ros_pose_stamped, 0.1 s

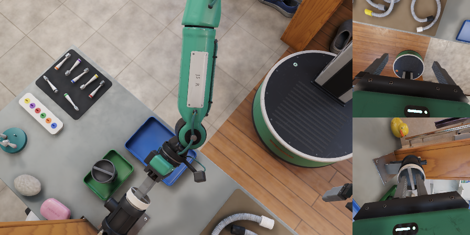R 878 -288 132, 94 0 -34, 34 0 94, 22. L 643 66 365, 0 0 -100, 0 -100 0, 110. Camera 854 -184 972, -22 -19 -96, -66 75 0
right_pose: {position: {x: 0.8779, y: -0.2877, z: 0.1316}, orientation: {x: 0.579, y: 0.580, z: 0.405, w: 0.405}}
right_gripper: {position: 0.0220}
left_pose: {position: {x: 0.6426, y: 0.0664, z: 0.3652}, orientation: {x: -1.000, y: 0.000, z: 0.001, w: 0.001}}
left_gripper: {position: 0.1100}

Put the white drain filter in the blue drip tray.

right_pose: {position: {x: 0.8663, y: -0.2805, z: 0.1331}, orientation: {x: 0.578, y: 0.582, z: 0.407, w: 0.400}}
left_pose: {position: {x: 0.6427, y: 0.0663, z: 0.3650}, orientation: {x: -1.000, y: 0.000, z: 0.000, w: 0.001}}
